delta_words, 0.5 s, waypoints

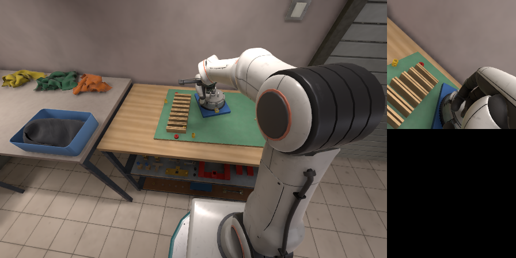R 40 557 648, 1 100 3, -5 -3 100, 12, tips 25 43 155, 25 91 156, 9 61 105, -14 57 94, -30 55 84. Base. Head 5 52. Camera 1466, 0 78 62, 100 0 0

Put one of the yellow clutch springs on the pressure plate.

R left 34 near 41 ccw 31 close 1t500500500i500500500m500500500r500500500l500501499 B500500500
